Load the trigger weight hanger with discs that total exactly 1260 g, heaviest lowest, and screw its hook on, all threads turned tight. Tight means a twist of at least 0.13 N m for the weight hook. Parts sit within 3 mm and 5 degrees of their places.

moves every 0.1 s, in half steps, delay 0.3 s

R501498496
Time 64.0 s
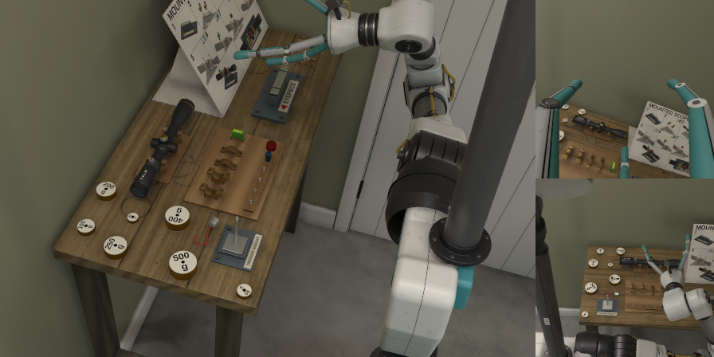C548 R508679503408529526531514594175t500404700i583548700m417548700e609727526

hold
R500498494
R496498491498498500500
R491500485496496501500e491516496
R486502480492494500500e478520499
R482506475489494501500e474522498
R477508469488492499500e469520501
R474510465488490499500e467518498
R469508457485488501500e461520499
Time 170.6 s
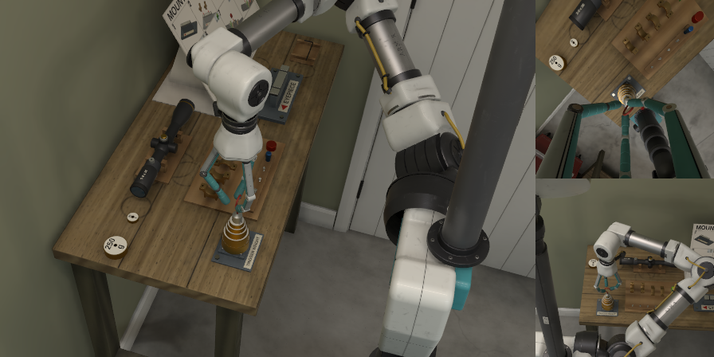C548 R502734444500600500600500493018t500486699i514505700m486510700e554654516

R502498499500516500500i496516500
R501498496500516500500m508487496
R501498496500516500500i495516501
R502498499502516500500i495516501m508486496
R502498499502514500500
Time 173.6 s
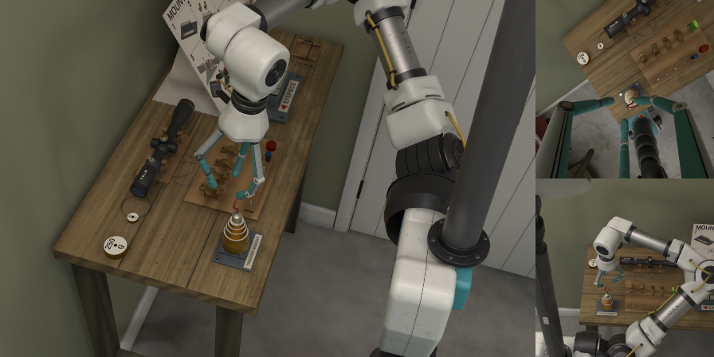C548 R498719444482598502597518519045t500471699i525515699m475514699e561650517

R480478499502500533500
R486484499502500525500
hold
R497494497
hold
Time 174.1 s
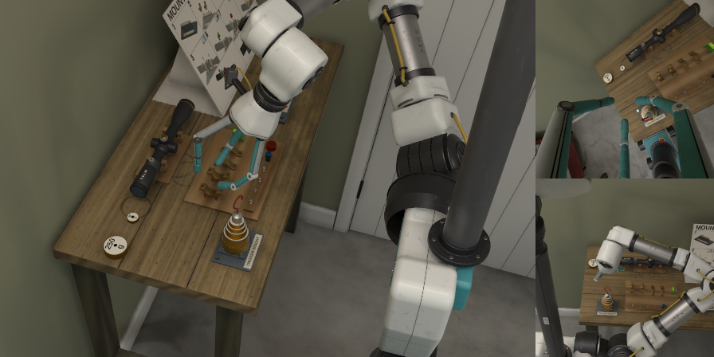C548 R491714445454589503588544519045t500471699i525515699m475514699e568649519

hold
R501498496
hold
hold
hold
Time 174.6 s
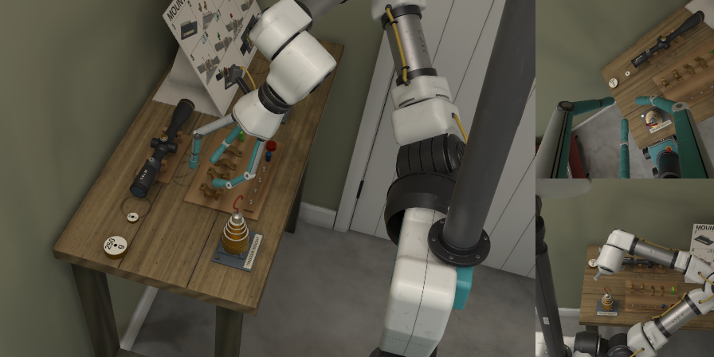C548 R489713445450587504585548519045t500471699i525515699m475514699e569650519

hold
hold
hold
hold
hold
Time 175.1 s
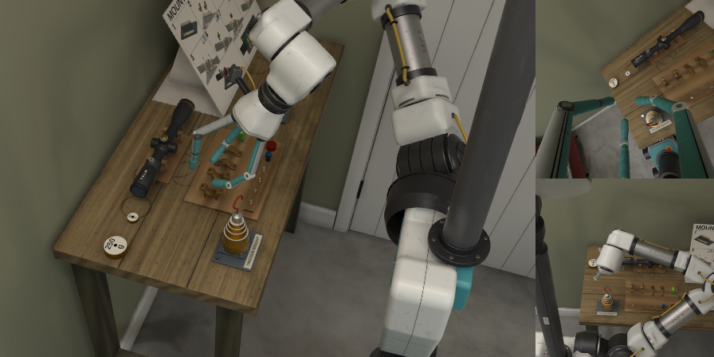C548 R489713445450587504585548519045t500471699i525515699m475514699e569649519

done
